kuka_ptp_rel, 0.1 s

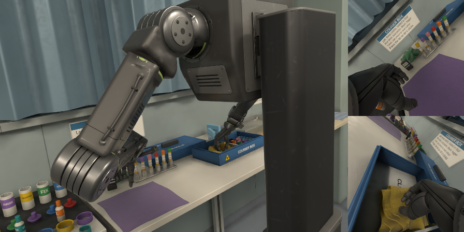R joints 46 50 -85 38 142 -47 -101, 482 -436 24, -3 -4 -100, 58 81 -5, 10, tips 12 29 104, 18 51 105, 3 51 106, -11 51 102, -23 52 92. L joints 2 44 -44 118 -5 -57 57, 416 168 104, 14 -1 -99, -98 10 -14, 45, tips 12 -11 105, 18 -68 105, 3 -69 105, -10 -69 102, -24 -70 92. Torso joints 882. Base. Camera -352 564 473, 76 -63 -19, -65 -75 -10

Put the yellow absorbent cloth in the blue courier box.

R: PTP_REL {A1 0.41, A2 1.60, A3 -0.17, A4 2.87, A5 -0.50, A6 0.78, A7 1.34}
R: GRIP(14.4)
R: SET_thumb({thumb_x 0.1, thumb_y -1.1, thumb_z -0.2})
R: SET_ring({ring_x 0.0, ring_y 1.2, ring_z -0.1})
R: SET_little({little_x 0.0, little_y 1.2, little_z 0.0})
L: GRIP(45.7)
